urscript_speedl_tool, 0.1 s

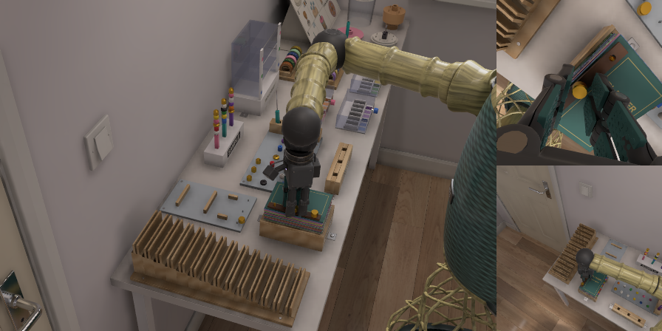R 125 971 1032, 0 100 0, -13 0 99, 24. Base. Camera 1091, 1 64 77, 100 -1 0

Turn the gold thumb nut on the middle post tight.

speedl(in_tool([0.000, 0.000, 0.000, 0.00, -0.01, -1.90]), a=5)
rq_move(199)
set_base([0.000, 0.000, 0.00])
